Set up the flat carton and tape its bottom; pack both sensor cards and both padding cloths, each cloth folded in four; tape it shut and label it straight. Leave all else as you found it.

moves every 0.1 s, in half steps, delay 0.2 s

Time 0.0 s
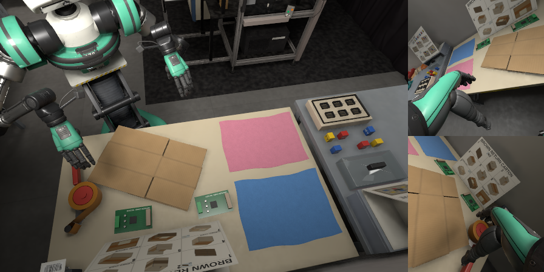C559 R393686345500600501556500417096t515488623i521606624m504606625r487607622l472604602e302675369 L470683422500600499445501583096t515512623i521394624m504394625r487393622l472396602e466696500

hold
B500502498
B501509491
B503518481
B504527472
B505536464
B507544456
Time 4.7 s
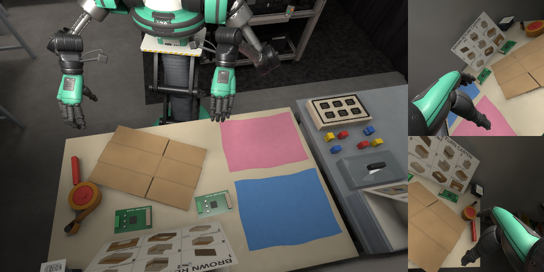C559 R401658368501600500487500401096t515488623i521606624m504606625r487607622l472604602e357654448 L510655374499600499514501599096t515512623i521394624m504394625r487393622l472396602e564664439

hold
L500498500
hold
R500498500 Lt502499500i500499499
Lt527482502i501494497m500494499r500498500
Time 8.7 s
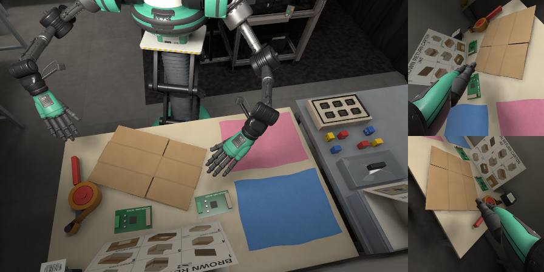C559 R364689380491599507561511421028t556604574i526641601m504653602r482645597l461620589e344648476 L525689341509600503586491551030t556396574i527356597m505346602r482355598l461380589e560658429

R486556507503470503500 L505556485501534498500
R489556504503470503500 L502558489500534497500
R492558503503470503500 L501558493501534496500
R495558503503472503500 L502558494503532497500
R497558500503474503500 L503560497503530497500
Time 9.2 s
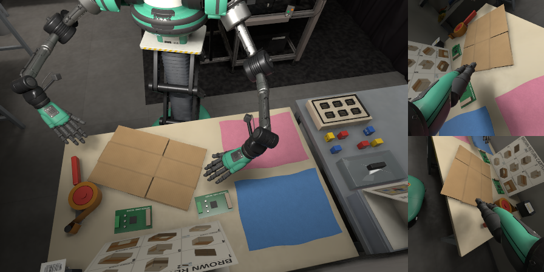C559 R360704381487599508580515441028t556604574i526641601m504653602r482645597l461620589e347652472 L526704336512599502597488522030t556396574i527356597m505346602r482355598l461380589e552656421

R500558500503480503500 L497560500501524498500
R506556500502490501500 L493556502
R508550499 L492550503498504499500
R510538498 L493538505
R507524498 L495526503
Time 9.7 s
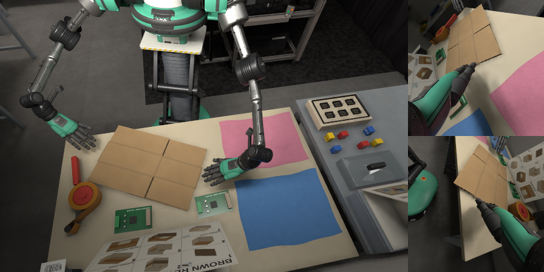C559 R360719381485599508588517456028t556604574i526641601m504653602r482645597l461620589e351656467 L525719336514599501599486503030t556396574i527356597m505346602r482355598l461380589e544654414

R504512498
R500504500
L500498500
hold
hold
hold
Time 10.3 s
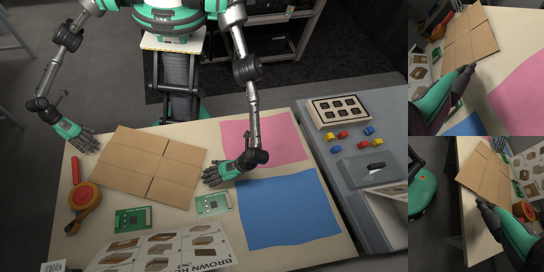C559 R361723381485599508588517456028t556604574i526641601m504653602r482645597l461620589e353658466 L524724336514599500599486503030t556396574i527356597m505346602r482355598l461380589e541655413

L500502500
L500504500
L500504500
L500504500
L500504500
L500506500
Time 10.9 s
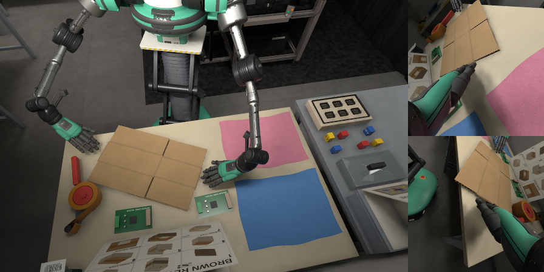C559 R361723381485599508588517456028t556604574i526641601m504653602r482645597l461620589e353658466 L525725336514599500599486503030t556396574i527356597m505346602r482355598l461380589e541655413

L500506500
L500504500
L500504500
L500506500
L499506502
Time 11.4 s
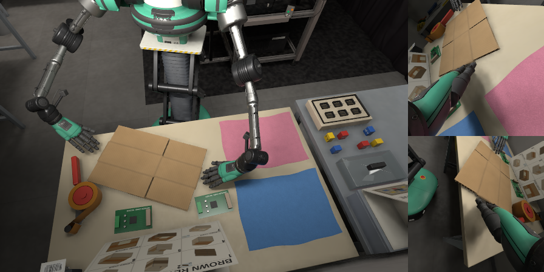C559 R361723381485599508588517456028t556604574i526641601m504653602r482645597l461620589e353658466 L525726336514599500599486503030t556396574i527356597m505346602r482355598l461380589e540655413

L500500500
hold
Lm500501501
hold
Lm500502502
hold
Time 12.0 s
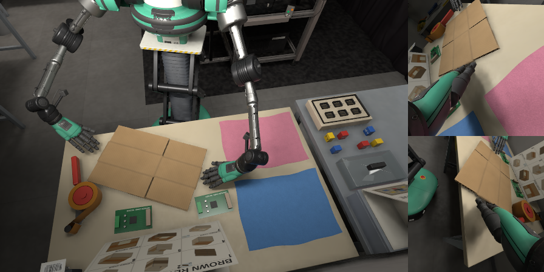C559 R361723381485599508588517456028t556604574i526641601m504653602r482645597l461620589e353658466 L525727336514599500599486503030t556396574i527356597m505346601r482355598l461380589e540654413

hold
R500500500
R500504500
R500506500
R500506500 Lm499502502
R500504500
R500504500
R500506500 Lm500502503
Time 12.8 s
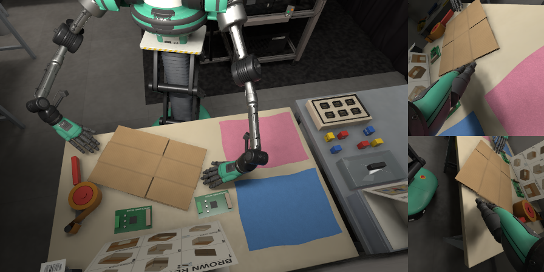C559 R361725381485599508588517456028t556604574i526641601m504653602r482645597l461620589e353659466 L525727336514599500599486503030t556396574i527356597m504347601r482355598l461380589e540654412

R500506500
R500504500
R500504500
R500506500 Lm500501502
R502506501
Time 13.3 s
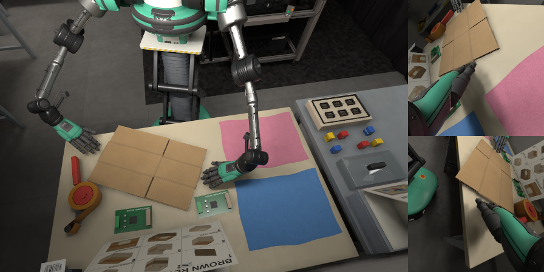C559 R361726381485599508588517456028t556604574i526641601m504653602r482645597l461620589e354659466 L525727336514599500599486503030t556396574i527356597m504347602r482355598l461380589e540654413

R502504501 L500500500501500498500
R500504500 Lm499504503
R500506500 Lm499504504
R500506500 Lm500502502
R500506500 L502502501m500501501
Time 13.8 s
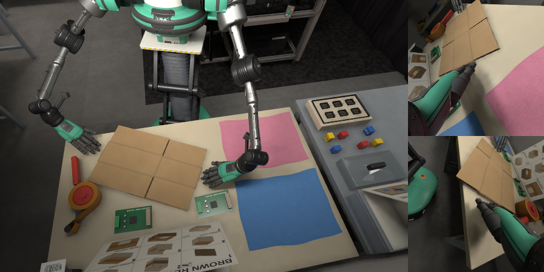C559 R361727381485599508588517456028t556604574i526641601m504653602r482645597l461620589e354659466 L524726336514599501599486503029t556396574i527356597m504347603r482355598l461380589e540654412

R500498500 L500500500500500500500m500501500
Rm500499502
Lm500501501
Lm500502502
R500500500m501500500
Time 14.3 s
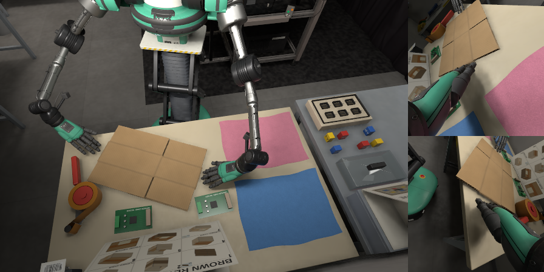C559 R361728381485599507588517456028t556604574i526641601m504654601r482645597l461620589e354660466 L524727336513599501599487503029t556396574i527356597m504348602r482355598l461380588e540654412

Rm500499500
Lm500502502
L500500500
R503500500m500499502
R503498500m500500501 L499500502
R504498498m500499502 Lm501501502
L497500500
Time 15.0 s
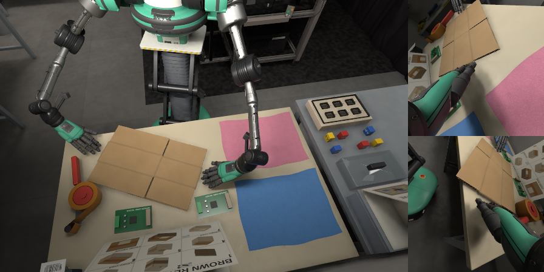C559 R361728381485599507588517456028t556604574i526641601m504654601r482645597l461620588e354660466 L524726336513599501599487503029t556396574i527356597m504349603r482355598l461379588e540654412

R504500498i500499500m501500500 L497500500
Ri500503496 Lm501499499
R504500498m501501499 L497500500m500498498
R504500498 L497500500m500498498
R506500500m500500499 L497500500m500498499
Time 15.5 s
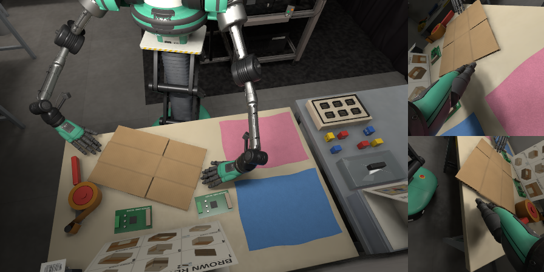C559 R362727381485599507588517456027t556604574i526639603m505654602r482645597l461621588e354660465 L524726336513599501599487503029t556396574i527356597m504349604r482355598l461379588e540655413

L499500502
R503500500i500499500
R503500500i501503496m500499501
R504500498
R504500498
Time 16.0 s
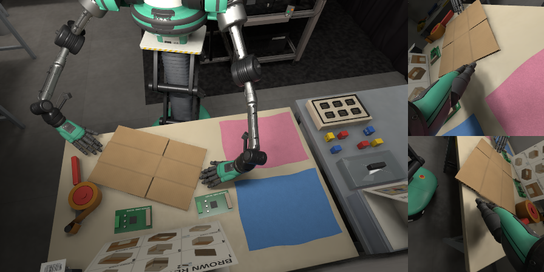C559 R363728380485599508588517456028t556604574i526640601m505654601r482645597l461621588e355660465 L523726336514599501599486503030t556396574i527356597m505346601r482355598l461379588e540655413

R504500498m500499502
Ri500499500
R503500500i500503496m499499501
R504500501 Lm500501500
R506500500
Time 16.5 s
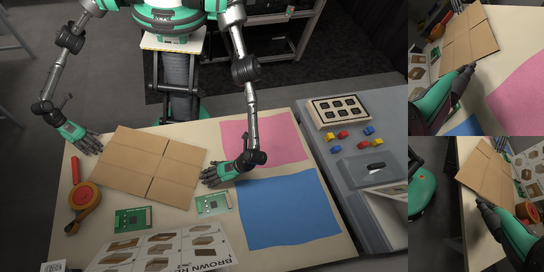C559 R364728380485599507588517456028t556604574i527640601m505653602r482645597l461621588e355660465 L523726336514599501599486503030t556396574i527356597m505346601r482355598l461379588e540655413

hold
R504500498
Ri500499500
R503502500i500503496m501500500
R503502500
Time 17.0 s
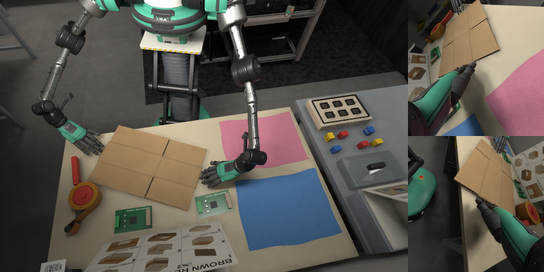C559 R365727380485599507588517456028t556604574i526641600m504653602r482645597l461621588e355660465 L523726336514599501599486503030t556396574i527356597m505347601r482355598l461379588e540655413

R504500498
R504500498
R504500498i500499500
R504500501i501503496
R504500501i501503496
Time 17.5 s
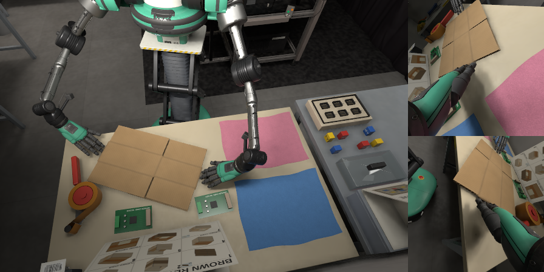C559 R365728379485599507588517455028t556604574i526641600m504653602r482645597l461621588e355661465 L523726336514599501599486503030t556396574i527356597m505347601r482355598l461379588e540655413

Rm501500501
hold
Ri500503496m501501500
Rm501500500
Rm501498502
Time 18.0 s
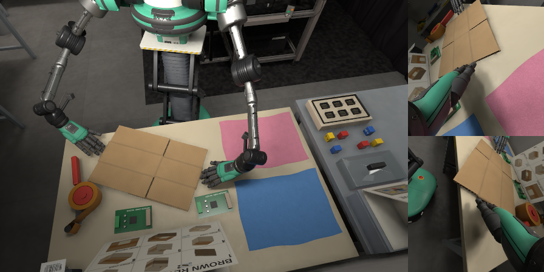C559 R366727380485599507588517455028t556604574i527640601m504653603r482645597l461621588e355661465 L523726336514599501599486503030t556396574i527356597m505347601r482355598l461379588e540655413

R503500500m501497504 L500500500
R504500498m501502497l500499500 L500502500
R504500498
R506500500l499502497 L500502500m500501502
R507498498m500503496l499504495
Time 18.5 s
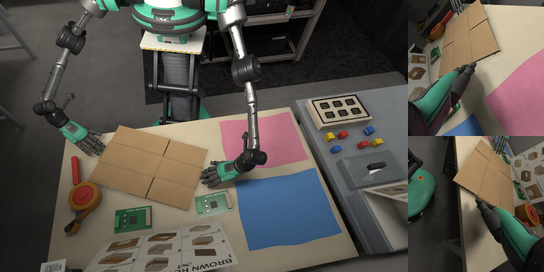C559 R366727379485599507588516455027t556604574i526640601m504652605r482645597l461620588e355661465 L523727336514599501599486503030t556396574i527356597m505347601r482355598l461379588e540655413

R508498497
R510498498m501504495 Lm500499500
R510498498m501504495
R511498496
R511498496m502506493 Lm500501500
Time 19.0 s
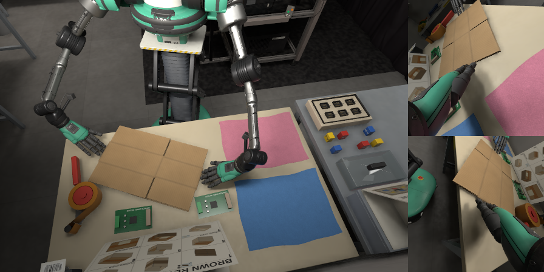C559 R367727379485599507588517455027t556604574i526640601m504651605r482645597l460620589e356661465 L523727336513599500599487503029t556396574i527356597m504348603r482355598l461379588e540655413

R511498496m502507492 L497502500
R511498496m502508491 Lm501499498
R511496496m502508491 Lm501497497
R511496496m502509490 Lm502496496
R511496496m503510489 Lm502496495
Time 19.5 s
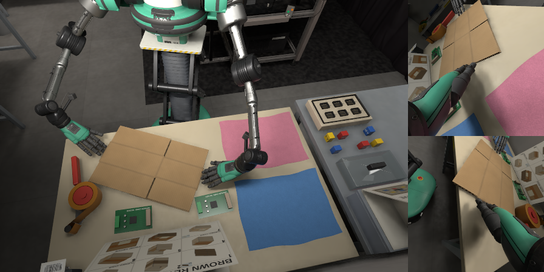C559 R368727379485599508588517455026t556604574i526640601m504649606r482645597l460620588e356661465 L523726336513599500599487503028t556396574i527356597m503349604r482355598l461379588e540655413

R511496496m503510488 Lm502496495
R512494495m503509489 Lm502495494
R512494495m503512484 Lm503496496
R514492496m503511485 Lm503496495
R496500502500500500500m502508489 L501500498500500500500m503495495
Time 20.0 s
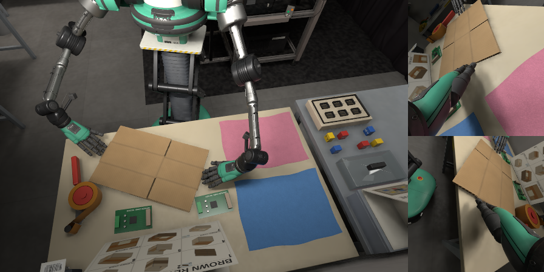C559 R369726379484598508587518455026t556604574i526641601m504650607r482645597l460620588e356661464 L524726336513599500599487504028t556396574i527356597m503349604r482355598l461379588e540655413

Ri500499500m500501498 Lm502496496l500501500
R493502502i500503496m500500499 L503496500m501498498
Rm499499500 Lm499501502l499498497
Rm499501498 Lm498501501l499496495
Rm499500499
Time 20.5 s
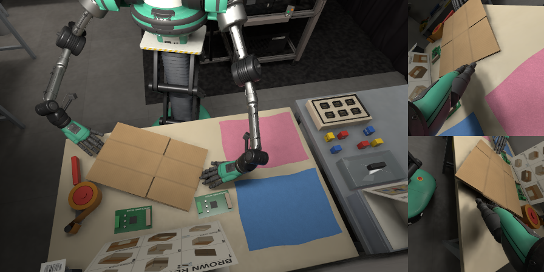C559 R369726379485598508587517455030t556604574i526639603m506659595r482645597l460621588e356661464 L524726336512599500599488504031t556396574i527356597m506343598r482355598l461381590e540655413

Rm499499501 L503494500m499501501
Rm499499502 L510476498m500499498
Ri500499500m499498503 L514460496500498500500m500498497
Ri501503496 L510454498499496502500m500498497
Rm500497504 L505460507500492503500m500498497
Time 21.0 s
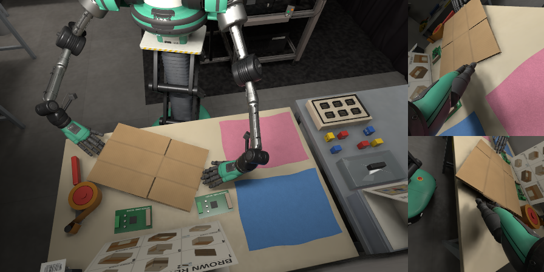C559 R369726379485598508588517455030t556604574i526641601m505657596r482645597l460621588e356661464 L525725336513599500599487503029t556396574i527356597m504348604r482355598l460380589e541655413

L494468519500486503500m500497496
Rm500498503 L485474532499484504500
L478476547499484504500
Ri500499500 L471478557499484504500m500497497
Ri500503496 L466480566499484504500
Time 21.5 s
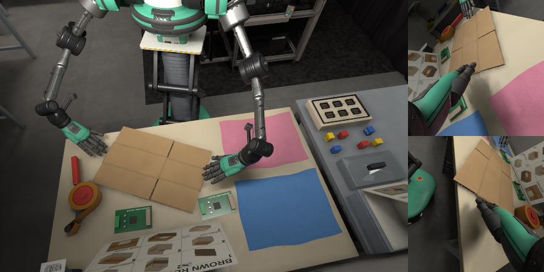C559 R369726378485598508588517455028t556604574i527641600m504654601r482645597l460621588e356661464 L524715339510599501599490512029t556396574i527356597m504348604r482355598l460380588e549658421

L463482574499484504500m500497497
L459484578500484506500m500499499
Rl500499500 L455484583500484506500m500500499
Ri500499500 L453486584500484506500
Ri500503496l500502497 L451488584499484504500
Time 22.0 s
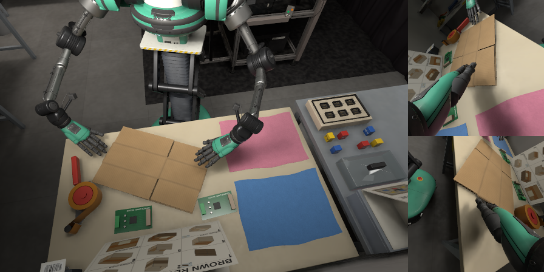C559 R369726379485599508588517455028t556604574i526641600m504653602r482645597l460621588e356661464 L516710357507600501596493527030t556396574i527356597m504345601r482355598l460380588e560665439

L449492583499484504500m500499498
L450494579500486506500m500499498
Rl499503496 L453494573500486506500m500498497
Ri500499500l499503496 L452496567499484504500
Ri501502497 L453500560498484506500m500497496
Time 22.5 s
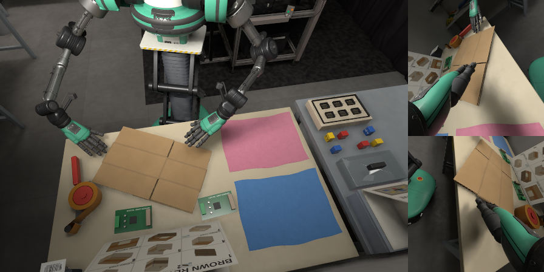C559 R369726379485599508588517455028t556604574i526641600m504653602r482645597l461620589e356661464 L503707378503600500591498540029t556396574i527356597m504349605r482355598l460380588e565668458

Ri501503496 L451504556498486506500
L450506555496488505500
L446512556496488505500e473516556
L443516556495488506500e466518561
L440520557495488506500e462518562
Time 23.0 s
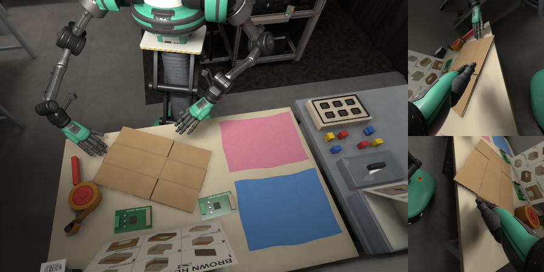C559 R369726379485598508588517455028t556604574i527640601m504653602r482645597l461621588e356661464 L491707394498600498585503552028t556396574i527356597m504349606r482355598l460379588e564670472

L439524555495488506500
L437526554495488506500
L435530550496488505500
L435532544496488505500
L435534539495488506500
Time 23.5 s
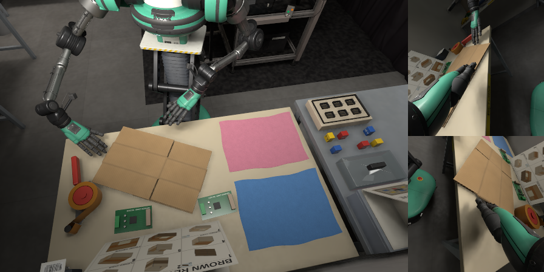C559 R369726379485598508588517455028t556604574i527640601m504653602r482645597l461621588e356661464 L475713408493600493578510562028t556396574i527356597m504349606r482355598l460379588e554674488

L437534533495488506500
L438536526495488506500
L440536514495488506500
L442538505496490505500e454508507
L446538498497492503500e473516482
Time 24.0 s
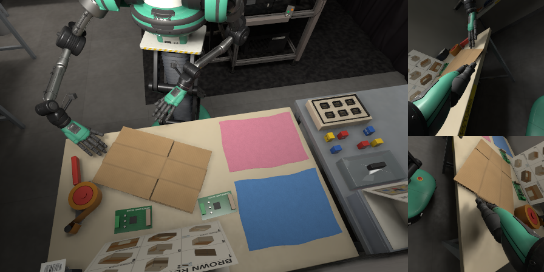C559 R369726379485598508588517455028t556604574i527640601m504653602r482645597l461621588e356661464 L459722417489599489570516570028t556396574i527356597m504349606r482355598l460379588e538676501

L453540493e486520467
L463536491e490518465
L473528492499500502500e494514471
L481518494e496510480
L491510498
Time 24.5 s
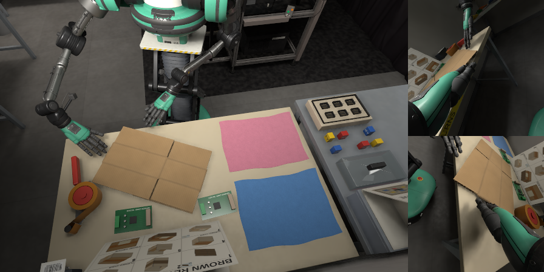C559 R369726379485598508588517455028t556604574i527640601m504653602r482645597l461621588e356661464 L446732417488598486565518574028t556396574i527356597m504349606r482355598l460379588e530679498

hold
hold
hold
Lm500497496
Lm500497495e509502489
Lm500496494e529506467
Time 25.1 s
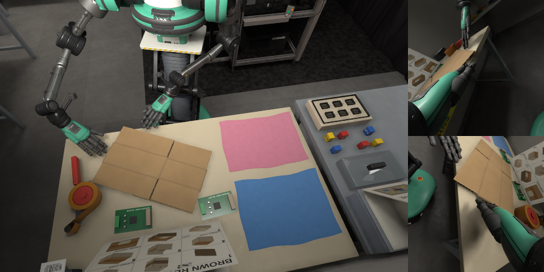C559 R369726379485598508588517455028t556604574i527640601m504653602r482645597l461621588e356661464 L443735416487598486565519573028t556396574i527356597m504349605r482355598l460379588e529681495

Le546508444
L501500498e551506433
Lm500498497e549502429
L501500498e543498426
R500496500 L502500501e535496435
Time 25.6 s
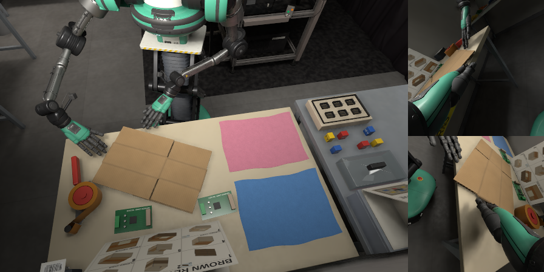C559 R369726379485598508588517455028t556604574i527640601m504653602r482645597l461621588e356661464 L443735416487598485565519573029t556396574i527356597m504348604r482355598l460379588e537682486

R500484500 L501500508e520496465
R500472500 L497498516m500498497
R500464500500498503500 L493498523m500499498
R504466498502494504500 L489500525m500496495
R515470492502490504500 L487502524m500496495
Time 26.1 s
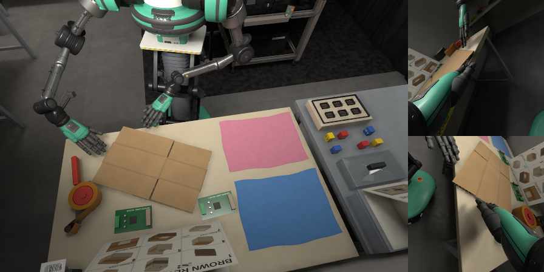C559 R369722378484598508588517455028t556604574i527640601m504653602r482645597l461621588e355660465 L443735418487598486565519574028t556396574i527356597m504349606r482355598l460379588e544681474

R529478485503486505500 L484506521
R542480479503486508500 L480508520m500497496
R551484475503486508500 L477510517m500497497
R555486473502486507500 L477510514m500498497
R556490475503484505500 L475510510m500498497
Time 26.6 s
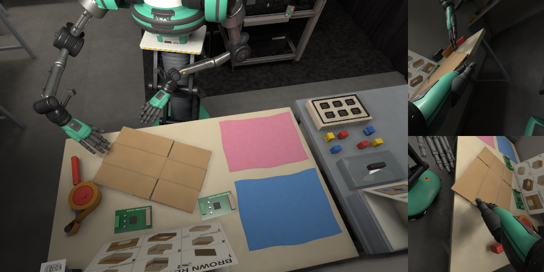C559 R375716375478597508591523465028t556604574i527640601m504653602r482645597l461621588e356659460 L439736424487598486565519574029t556396574i527356597m504348604r482355598l460379588e541682478

R555492479503486505500 L475512507m500500499
R550498482502488507500 L476512500
R546506487 L477512493m500501501
R542514491 L478512489l500501500
R539520494 L478512486
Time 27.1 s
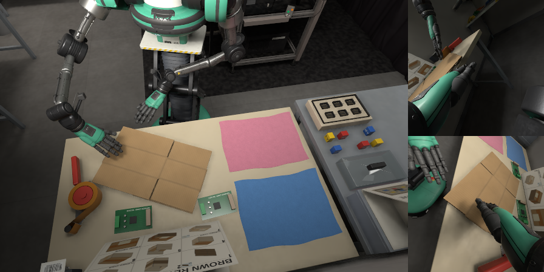C559 R389714369471596507593529476028t556604574i527640601m504653602r482645597l461621588e362659450 L432739426487598486565519574030t556396574i527356597m504346601r482355598l460379588e535684480

R531520495 L481512486l500498497
R524518497 L485508487
R514514499 L492506491
R510506501 Ll499497496
hold
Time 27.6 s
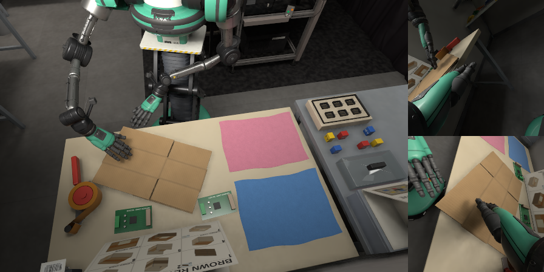C559 R397719368471596507593530476028t556604574i527640601m504653602r482645597l461621588e367662447 L428742422487598486565519574030t556396574i527356597m504347602r482355598l461380589e529685477

hold
hold
hold
R500504500
R500506500
R500508500
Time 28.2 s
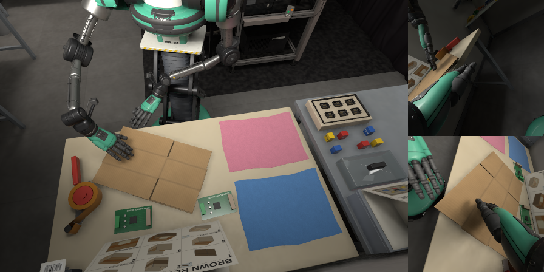C559 R398719368471596507593529476028t556604574i527640601m504653602r482645597l461621588e368662447 L427742422487598486565519574030t556396574i527356597m504347602r482355598l461380589e528685477

R500506500
R500506500
R500508500
R500508500
R500508500
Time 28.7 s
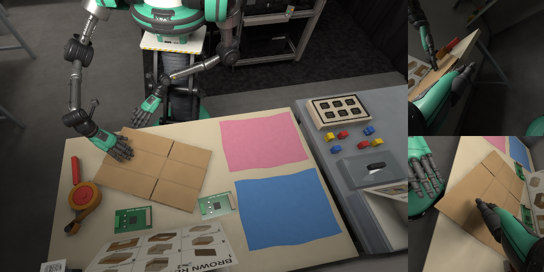C559 R398721368472596507593529476028t556604574i527640601m504653602r482645597l461621588e368662447 L427742422487598486565519574030t556396574i527356597m504347602r482355598l461380589e528685477

R499508502502500501500
R500500500500500500500m500499502
R500498500502500501500
hold
Rm501500500
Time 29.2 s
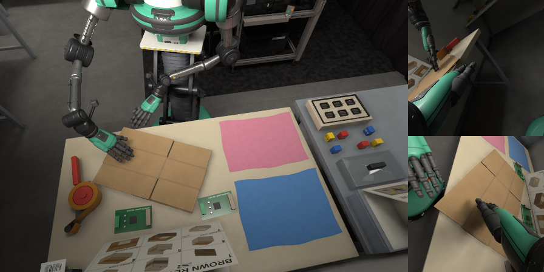C559 R398722368473596506593528476028t556604574i527640601m504654601r482645597l461621588e368663447 L427742422487598486565519574030t556396574i527356597m504347602r482355598l461380589e528685477

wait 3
R502504501
R502508501m500499501
hold
R502504501
R500504503m500498502
